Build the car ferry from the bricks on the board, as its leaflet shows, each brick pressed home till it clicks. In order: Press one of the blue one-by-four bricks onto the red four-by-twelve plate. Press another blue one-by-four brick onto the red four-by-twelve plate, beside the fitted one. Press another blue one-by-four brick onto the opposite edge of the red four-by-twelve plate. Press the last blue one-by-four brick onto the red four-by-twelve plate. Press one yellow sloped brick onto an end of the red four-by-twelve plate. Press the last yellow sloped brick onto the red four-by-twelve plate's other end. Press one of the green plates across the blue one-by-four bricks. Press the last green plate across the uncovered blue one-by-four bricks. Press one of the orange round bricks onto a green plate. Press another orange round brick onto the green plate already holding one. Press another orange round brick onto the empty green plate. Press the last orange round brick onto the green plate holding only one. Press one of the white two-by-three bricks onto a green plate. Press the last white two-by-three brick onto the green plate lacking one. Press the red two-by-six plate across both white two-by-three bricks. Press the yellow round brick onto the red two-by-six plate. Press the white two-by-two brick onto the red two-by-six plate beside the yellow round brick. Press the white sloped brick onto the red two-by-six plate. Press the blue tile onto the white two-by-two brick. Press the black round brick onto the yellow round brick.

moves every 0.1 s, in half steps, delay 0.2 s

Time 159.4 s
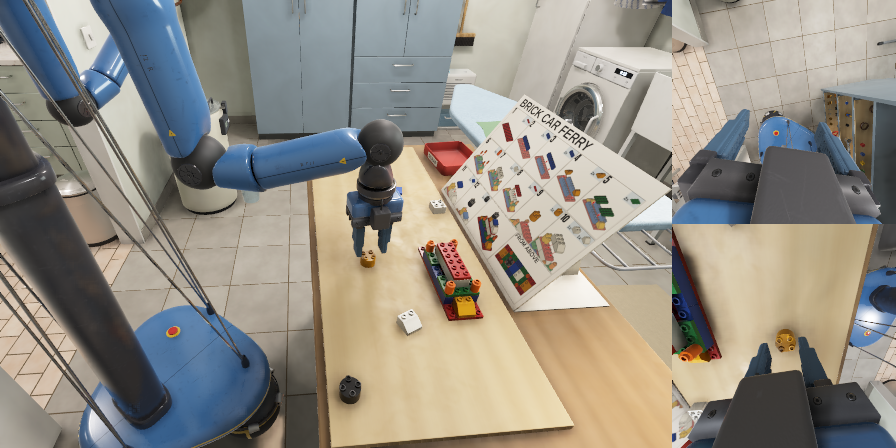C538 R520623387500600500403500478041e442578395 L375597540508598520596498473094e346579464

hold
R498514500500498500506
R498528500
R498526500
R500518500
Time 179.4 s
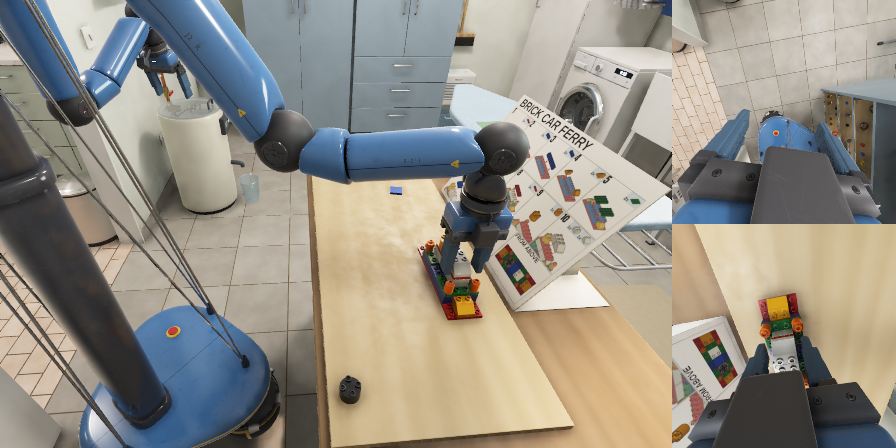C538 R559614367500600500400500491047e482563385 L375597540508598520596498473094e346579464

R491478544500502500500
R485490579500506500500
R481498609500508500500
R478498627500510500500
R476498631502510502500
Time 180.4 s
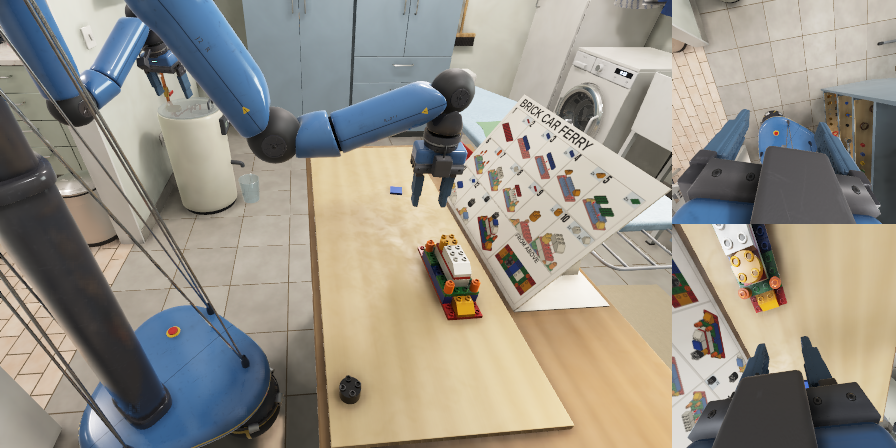C538 R552608413500600499400500503047e475567402 L375597540508598520596498473094e346579464

R476542629502510500500
R481562617502508500500
R485558589502506500500
R491538554
R497520524502502498500
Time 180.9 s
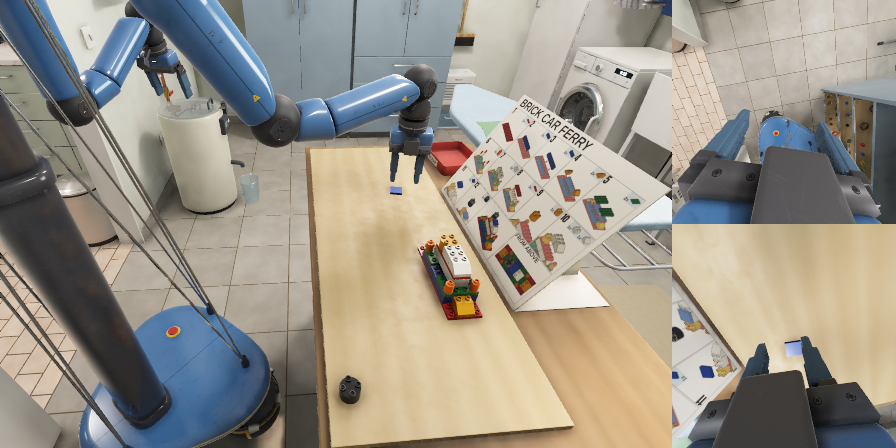C538 R546618449499600499401500512047e474566416 L375597540508598520596498473094e346579464

hold
hold
hold
hold
R500518500
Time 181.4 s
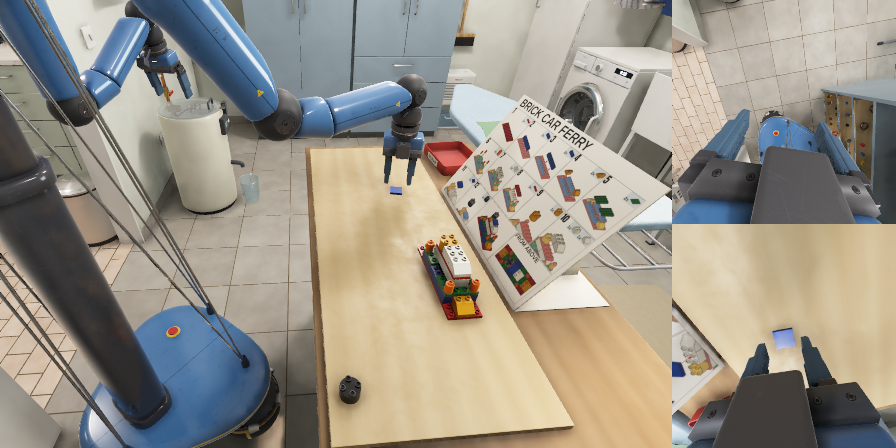C538 R544623456500600500401500514047e474565419 L375597540508598520596498473094e346579464

R498534498
R498534498
R500524498
R500512500
R500502500
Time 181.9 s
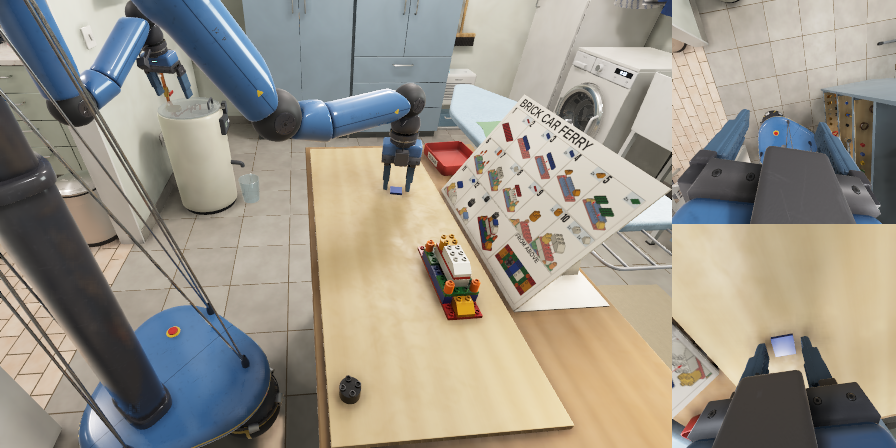C538 R544629456500600500401500514047e474565419 L375597540508598520596498473094e346579464

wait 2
R500500500500500500460
R500500500500500500460
R500498500500500500460
R500498500500500500460
R498500500500500500469
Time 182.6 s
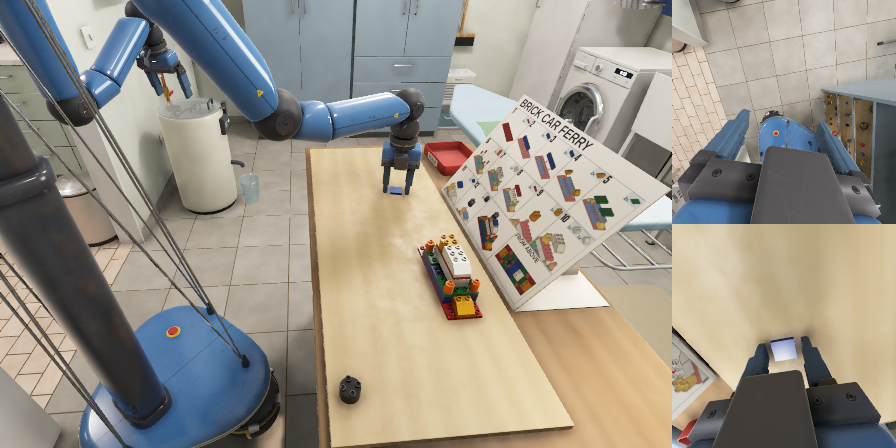C538 R544631456500600500401500514043e474565419 L375597540508598520596498473094e346579464

hold
R500498498
R503490490
R506478474500498500500
R512452439500494500500
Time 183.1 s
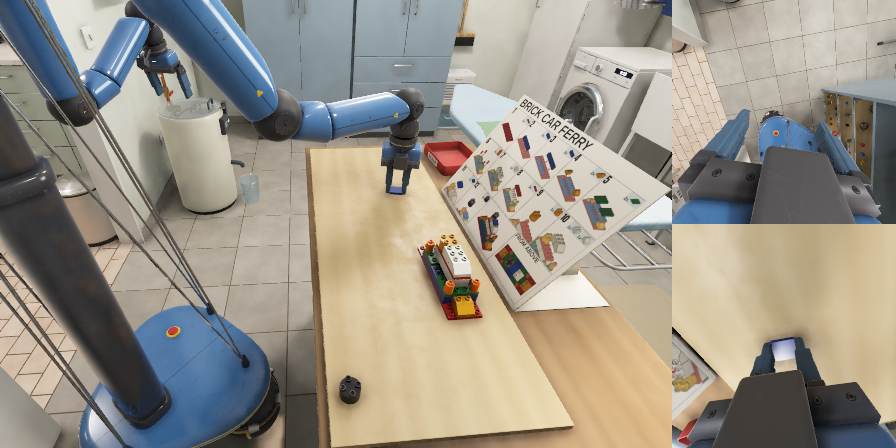C538 R544630456500600500401500514031e474565418 L375597540508598520596498473094e346579464

R518428405500492500500
R521418381500492502500
R522418371498490502500
R524434367498488502500
R526454367498488502500
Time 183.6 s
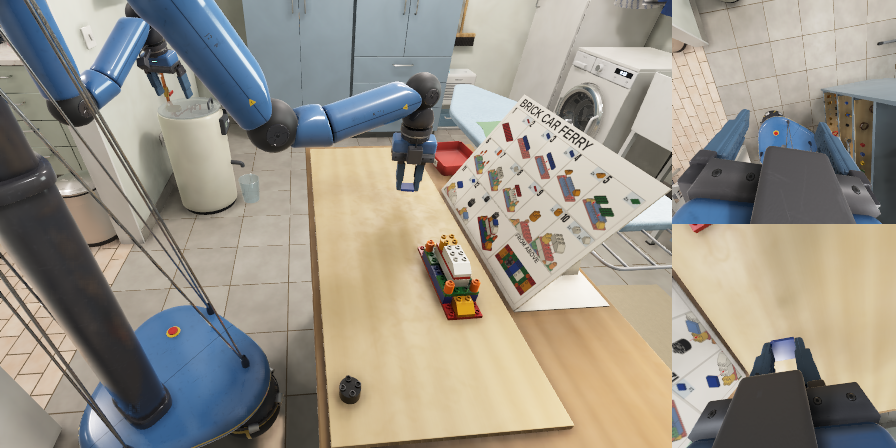C538 R548616436500600501400500509031e473568410 L375597540508598520596498473094e346579464

R526476367498490500500
R524492367498490500500
R524498369498490500500
R524500375500490500500
R518508399500492500500
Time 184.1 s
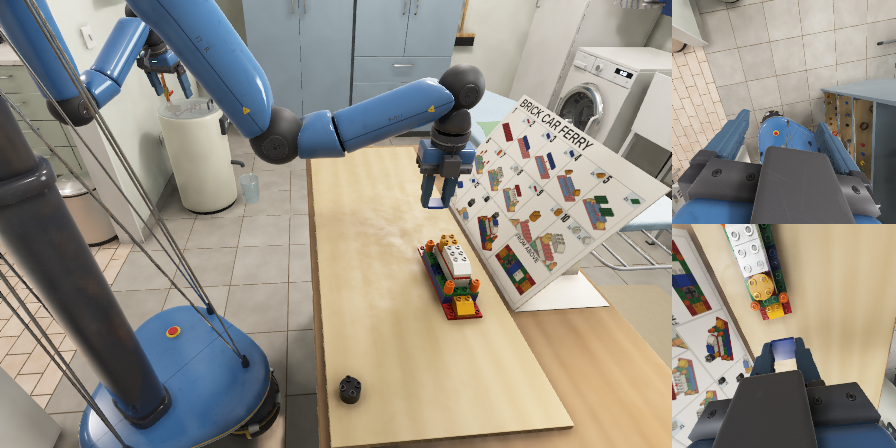C538 R554605400500600500400500498031e477566397 L375597540508598520596498473094e346579464

R514514427498494500500
R506518460
R503516488
R500508500
hold
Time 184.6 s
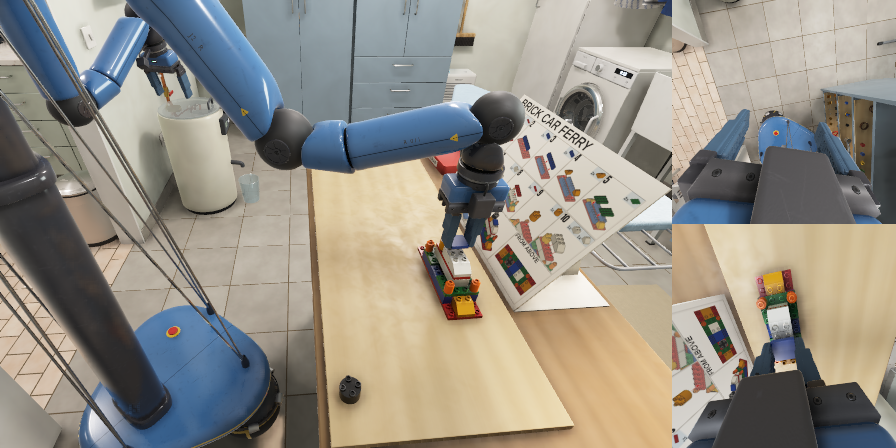C538 R558608375499600500400499491031e481563388 L375597540508598520596498473094e346579464

R500500500
hold
hold
R500504500
R500508502
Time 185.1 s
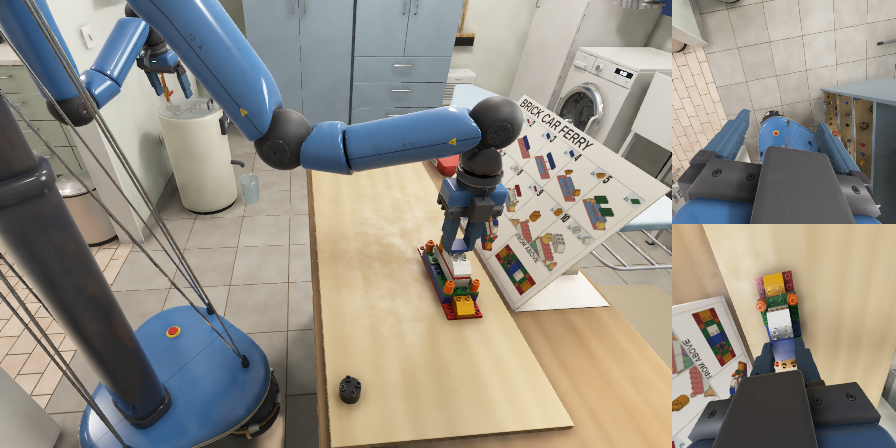C538 R559609375500600500400500491031e481563388 L375597540508598520596498473094e346579464

R498506502
R498504500
hold
R500504500
R500510500
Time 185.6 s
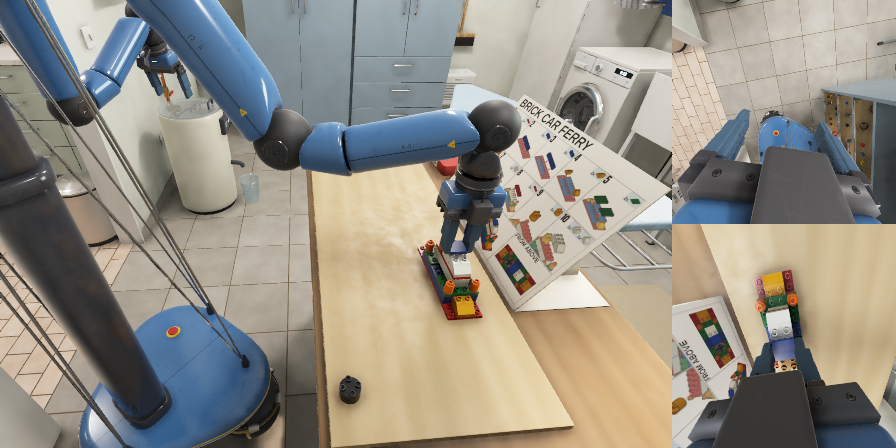C538 R558610375500600500400500491031e481564388 L375597540508598520596498473094e346579464

R500514500
R500518500
R500520500
R500510500
R500504500
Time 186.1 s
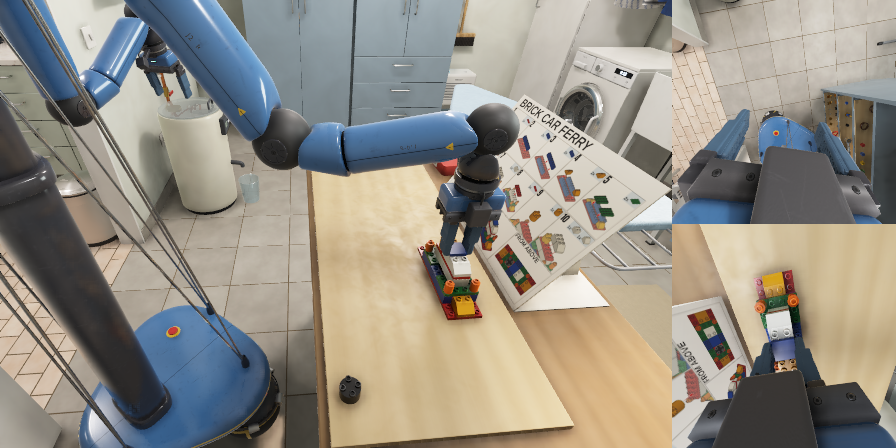C538 R558611375500600500400500491031e481564388 L375597540508598520596498473094e346579464

R500502500
hold
hold
R498502500500500500510
R500502500500500500509
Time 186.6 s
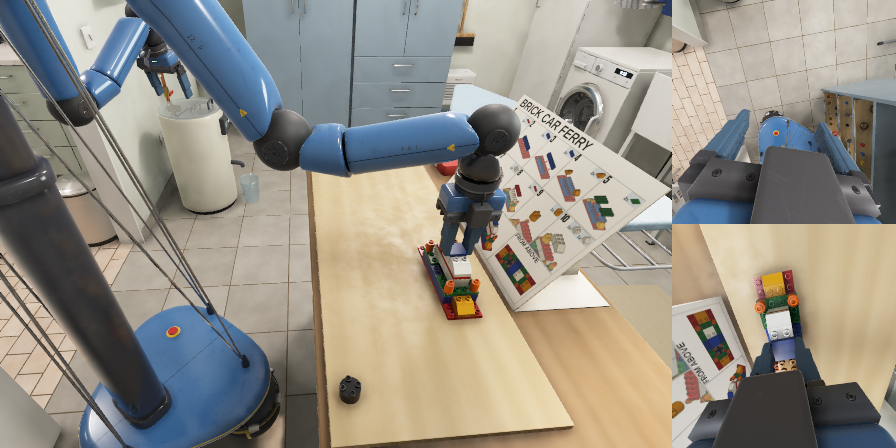C538 R559611375500600500400500491031e481564388 L375597540508598520596498473094e346579464

hold
hold
R500500500
hold
hold
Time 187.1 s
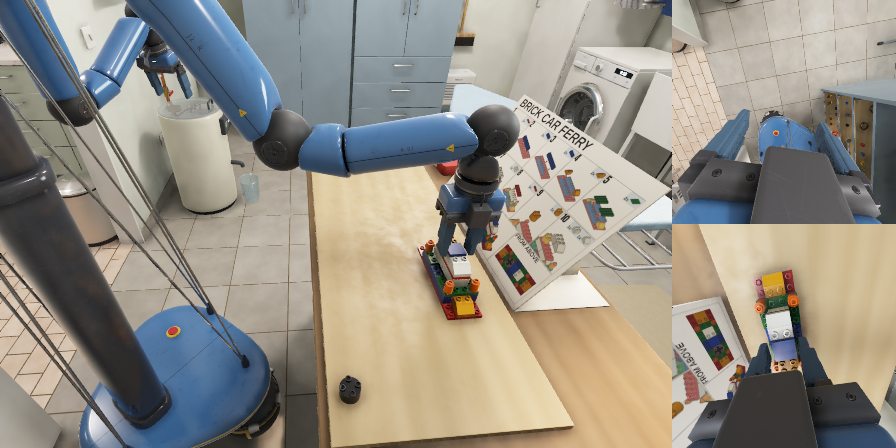C538 R558612375500600500400500491041e480564388 L375597540508598520596498473094e346579464

R500490500
R498480498
R492480492500502500500
R483486481500506500500
R459492453500516500500
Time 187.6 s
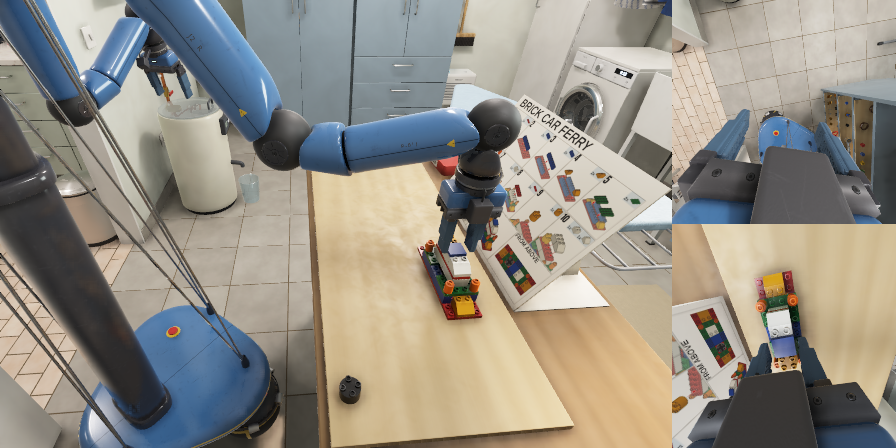C538 R558609375500600500400500491040e481564388 L375597540508598520596498473094e346579464

R434498424500524500500
R421500407500530500500
R414500399500532500500
R410500396500534502500
R410504396500534502500
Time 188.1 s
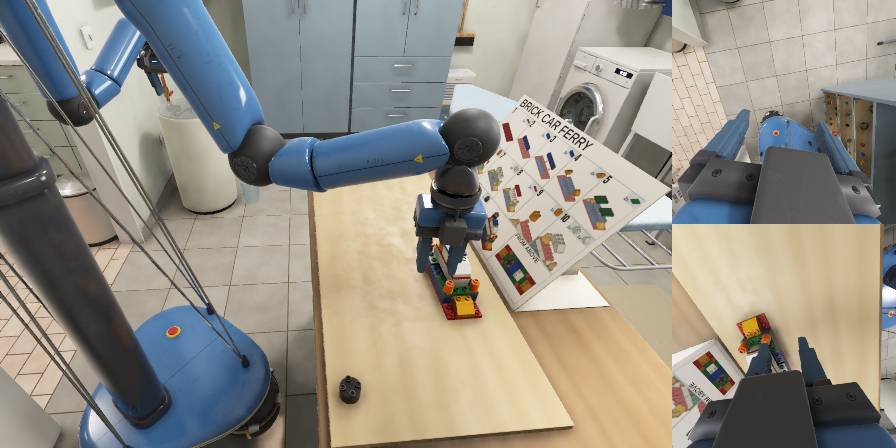C538 R542608357500600500401500512040e471569383 L375597540508598520596498473094e346579464

R412518399500532500500
R412538399500532502500
R418558405498532502500
R429566416498528500500
R451552443498518502500
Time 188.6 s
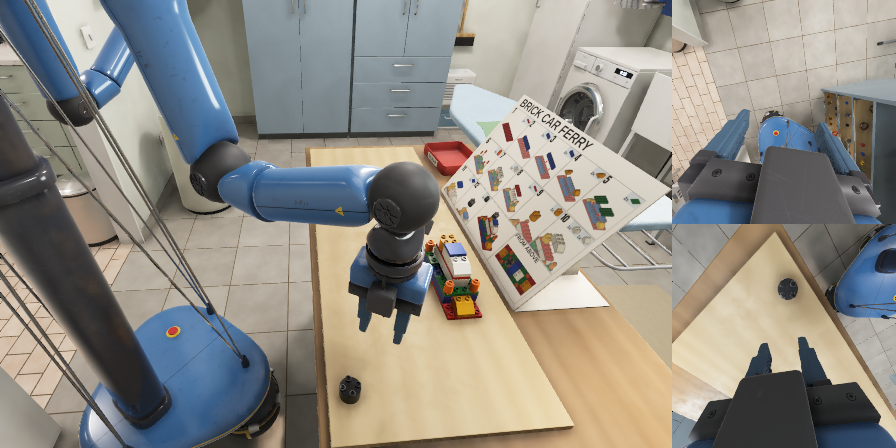C538 R517614329500600501410500543040e457573377 L375597540508598520596498473094e346579464

R474530470498508502500
R491512487498504500500
hold
hold
hold
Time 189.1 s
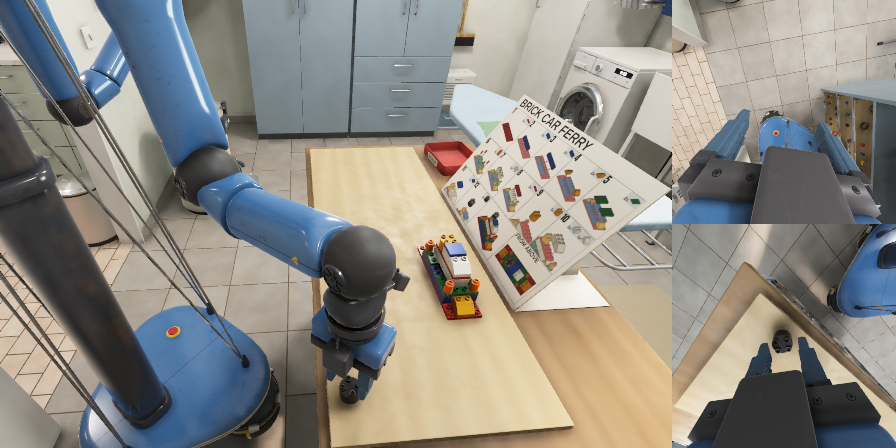C538 R508623318500600500416500554040e452574375 L375597540508598520596498473094e346579464

R502516500500502500507
R504530500
R504528500
R502518500
R500508500
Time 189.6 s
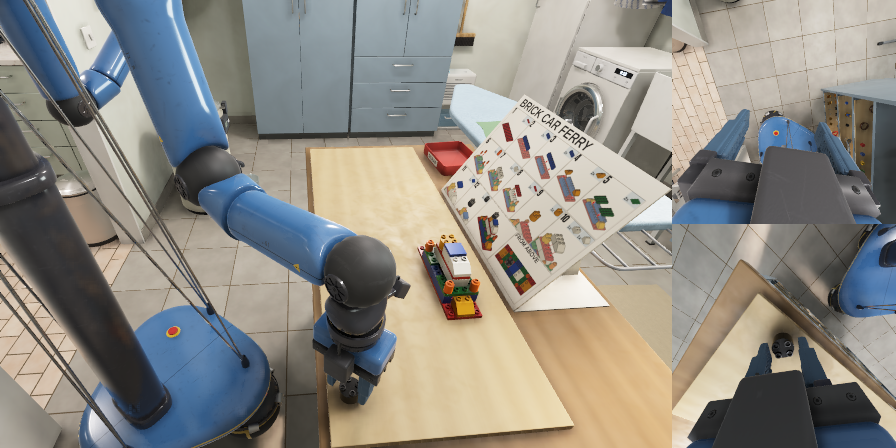C538 R508628318500600500416500555041e452574375 L375597540508598520596498473094e346579464

hold
hold
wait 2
R500500500500500500460
R500500500500500500460
R500500500500500500460
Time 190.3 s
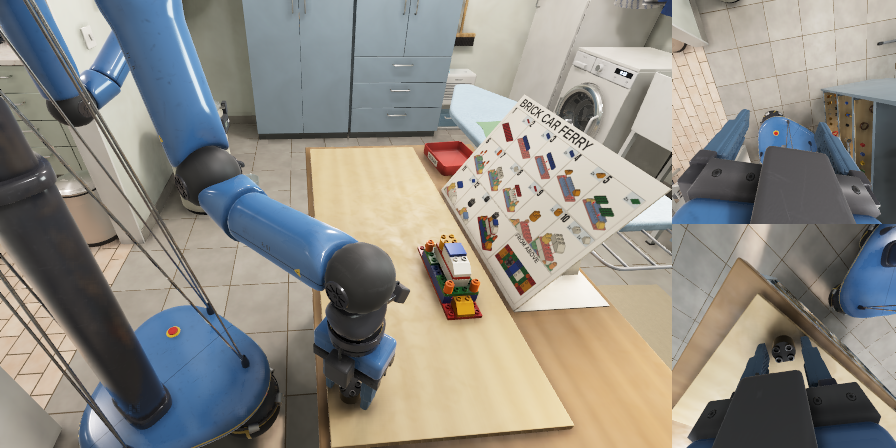C538 R508629318500600500416500554047e452574375 L375597540508598520596498473094e346579464

R500500500500500500461
hold
hold
R504494504
R509486513500498500500
R524466536500490500500
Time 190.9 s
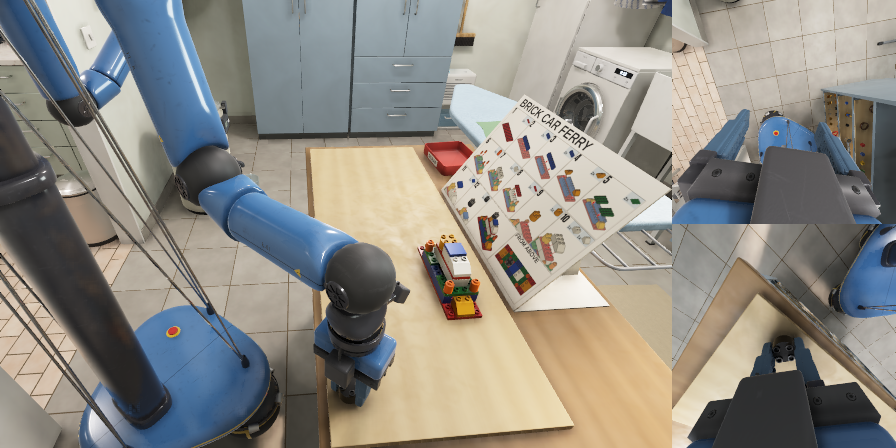C538 R509629318500600500416500555030e452574375 L375597540508598520596498473094e346579464

R546440565500482500500
R565422588502476500500
R574414603502470500500
R580422607500468498500
R582442607498470494500
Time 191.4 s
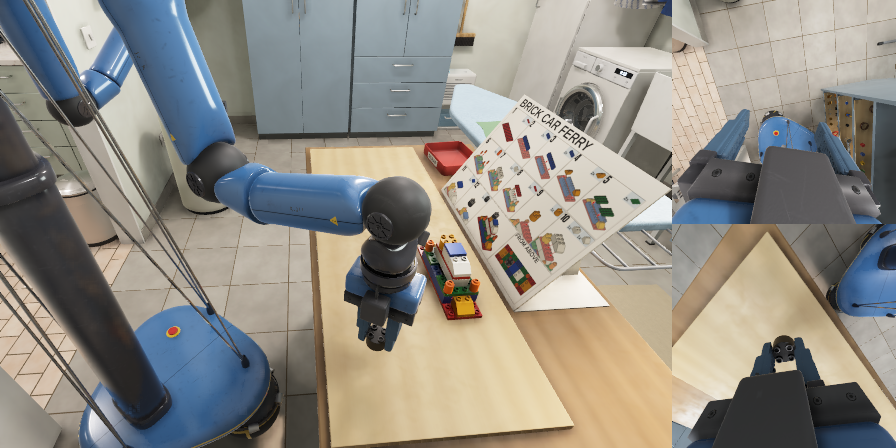C538 R523612337500600499407500538030e458573379 L375597540508598520596498473094e346579464

R582464607498470494500
R580484609502468500500
R577496611504468504500
R578500609502470504500
R568504596502474504500
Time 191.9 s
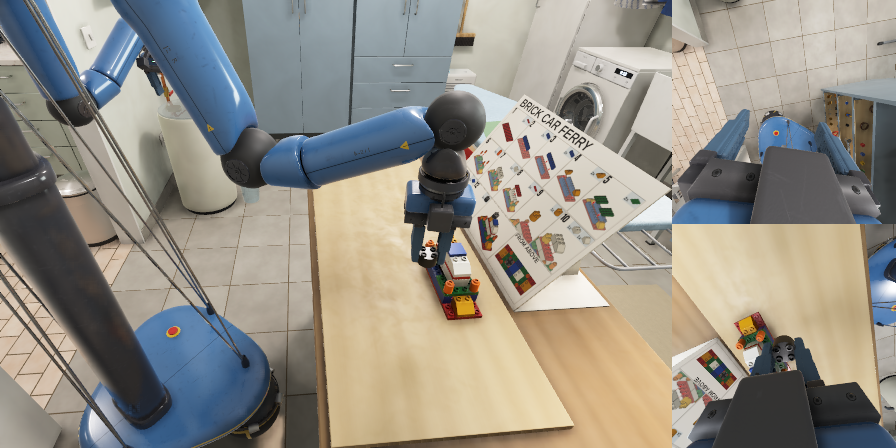C538 R543603364502600499401502512030e468570385 L375597540508598520596498473094e346579464

R552510573502480502500
R533516546502486498500
R515518519
R504512502
R500506498500500500500
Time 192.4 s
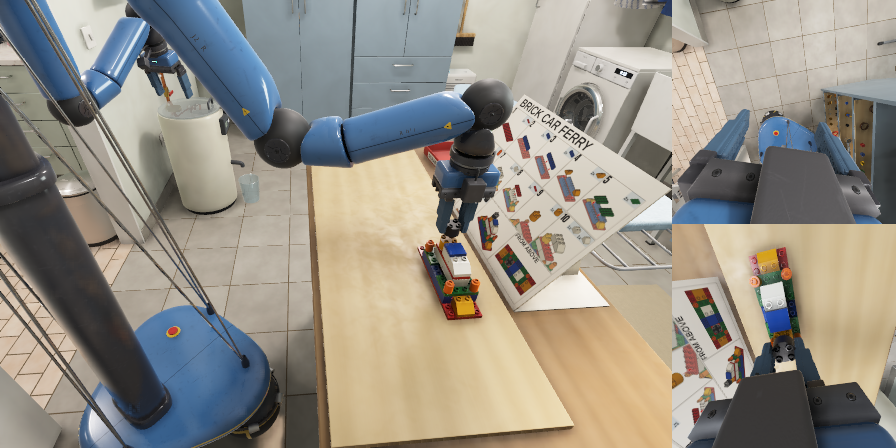C538 R558606384500600500400500492030e480564391 L376597541508598520596498473094e346579464

hold
hold
hold
R498502500500498500500
R496504498
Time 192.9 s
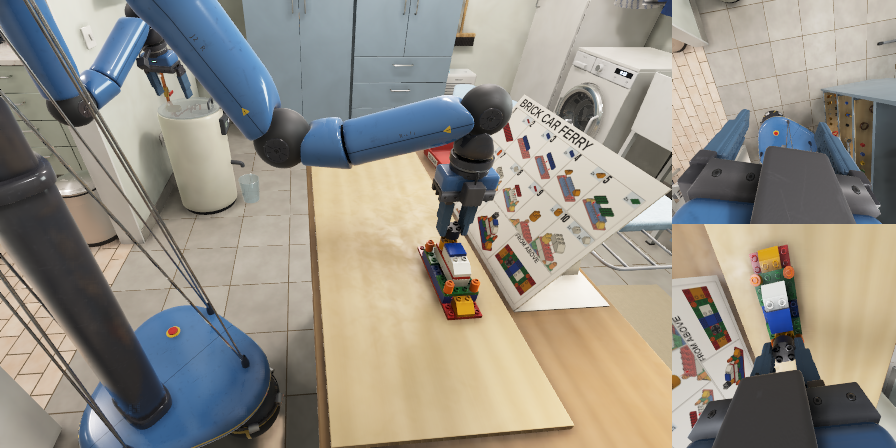C538 R558607384500600500400500492030e480564391 L375597540508598520596498473094e346579464

R498506496
R500506498
R500504500
R500504500
R500504500
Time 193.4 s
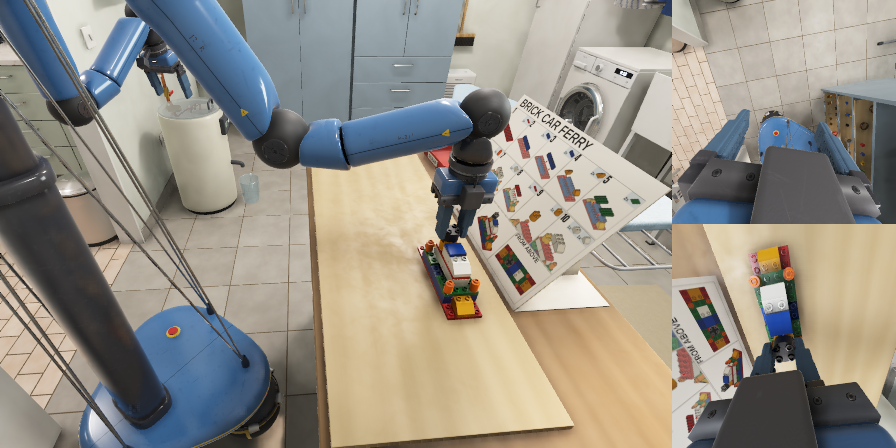C538 R558609384500600500400500491030e479565391 L375597540508598520596498473094e346579464

R498504500
R498508500
R500516500
R500520500
R500518500
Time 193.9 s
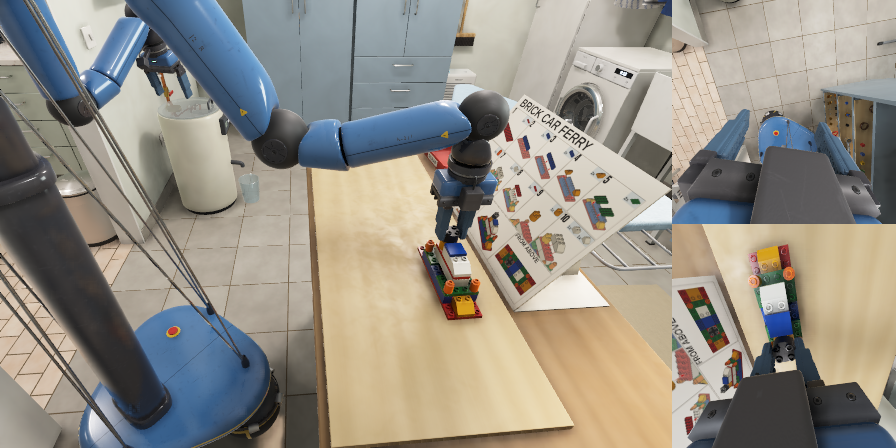C538 R558610384500600500400500491030e479565391 L375597540508598520596498473094e346579464

R498510500
R498504500
R500502500
hold
R498502500
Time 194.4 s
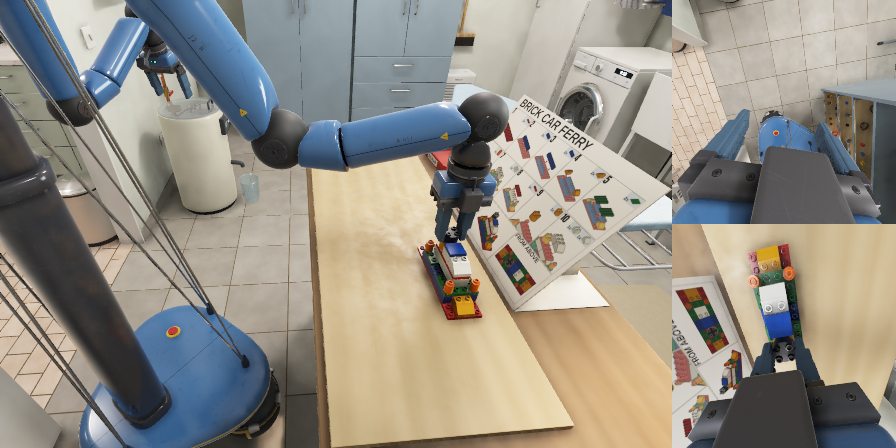C538 R558610384500600500400500491030e479565391 L375597540508598520596498473094e346579464

hold
hold
R500502500500500500525
hold
hold
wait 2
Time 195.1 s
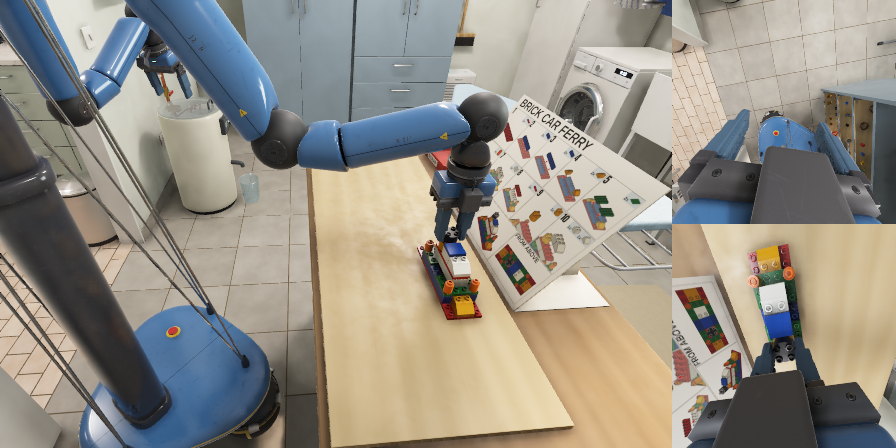C538 R557610384500600500400500491030e479565391 L375597540508598520596498473094e346579464

hold
R500496500
R500488500
R498476500
R490452501500500498500
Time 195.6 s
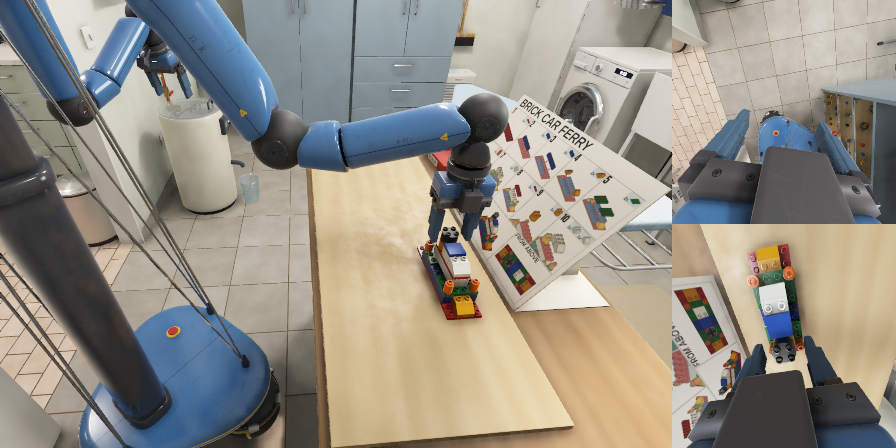C538 R557610384500600500400500491055e479565391 L375597540508598520596498473094e346579464

R478432501498500492500
R458430503497500480500
R438438506498500468500
R425444508498500464500
R407456508498502470500
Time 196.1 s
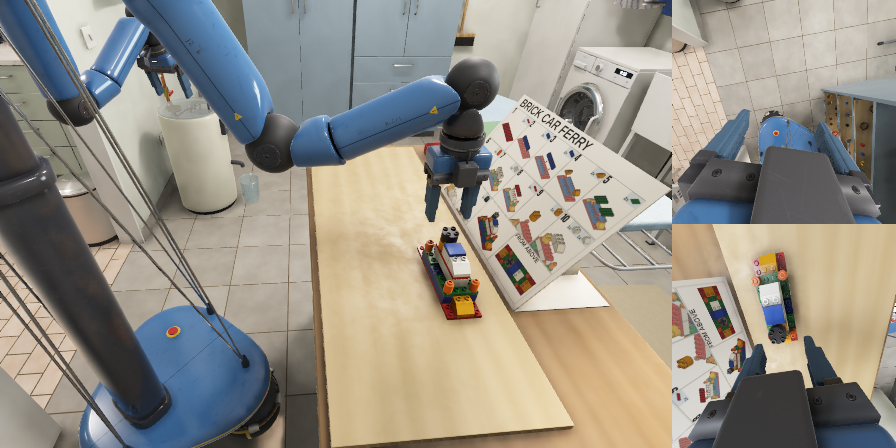C538 R553596384509600499401508491055e474568392 L376597540507598520596498473094e346579464

R399472508497502480500
R426492506499500490500
R460506504500498500500
R484510501
hold
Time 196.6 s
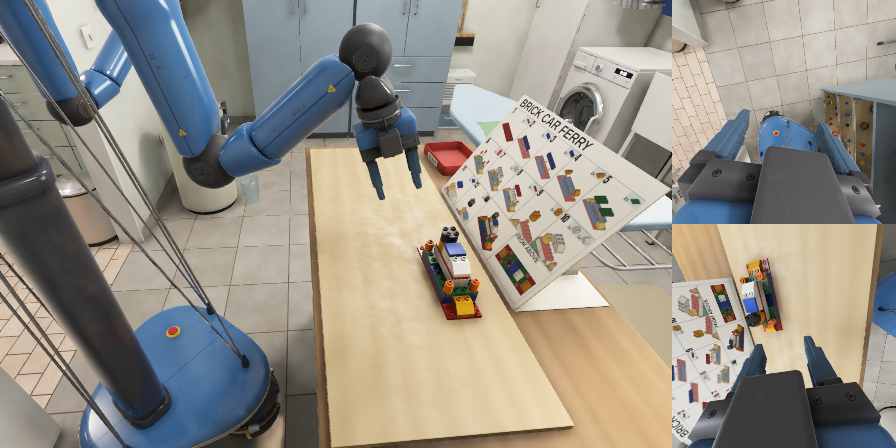C538 R530586386533594497406532491055e446578395 L375597540508598520596498473094e346579464

hold
hold
hold
hold
hold
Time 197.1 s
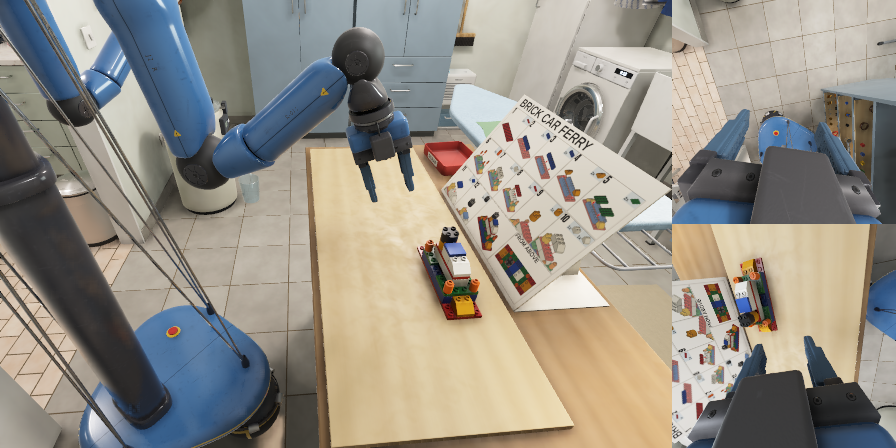C538 R528587387531595497405531491055e444578395 L375597540508598520596498473094e346579464

hold
hold
hold
hold
hold
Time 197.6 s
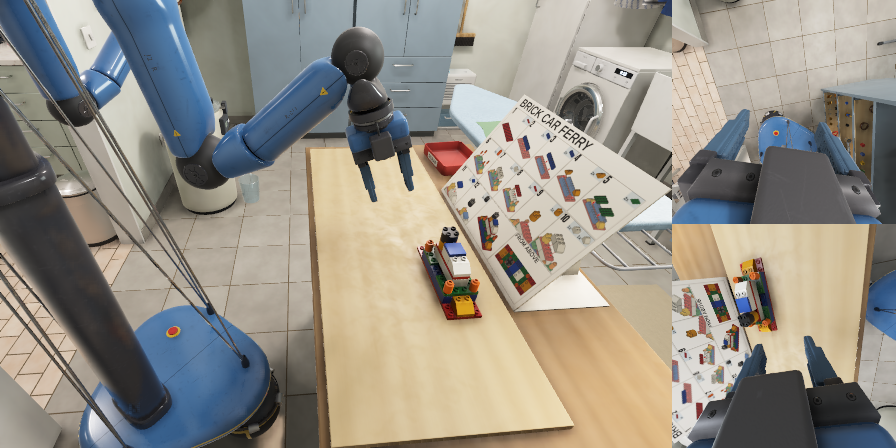C538 R528587387531595497405531491055e444578395 L375597540508598520596498473094e346579464

hold
hold
hold
hold
hold
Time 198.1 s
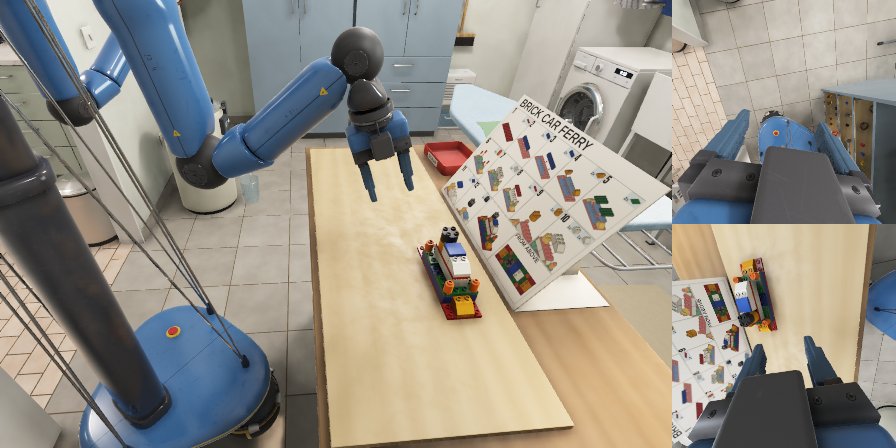C538 R528587387531595497405531491055e444578395 L375597540508598520596498473094e346579464

hold
hold
hold
hold
hold
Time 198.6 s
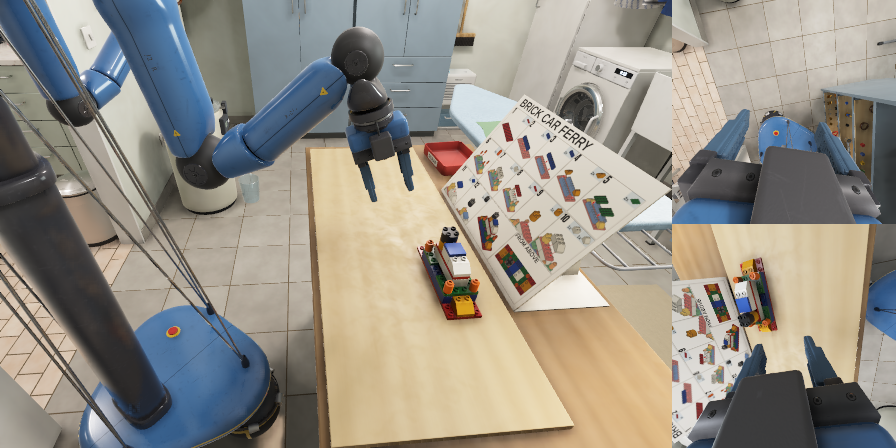C538 R528587387531595497405531491055e444578395 L375597540508598520596498473094e346579464

done
